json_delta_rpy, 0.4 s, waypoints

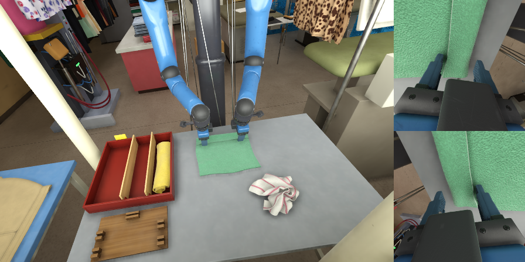R 312 -43 34, -33 -4 -94, 93 13 -33, 60. L 288 136 33, -33 -4 -94, -93 -13 33, 60. Base. Camera 1012 47 708, -74 -13 -66, -7 99 -12

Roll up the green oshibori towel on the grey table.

{"right": {"position": {"x": -15.8, "y": -2.0, "z": 34.3}, "rotation": {"roll": 2.4, "pitch": -17.0, "yaw": -0.3}, "grip": 0.52}, "left": {"position": {"x": -15.2, "y": -3.3, "z": 35.5}, "rotation": {"roll": 2.7, "pitch": -17.1, "yaw": -0.4}, "grip": 0.52}, "base": {"forward": -0.1, "left": -0.2, "turn_left": 0.0}}
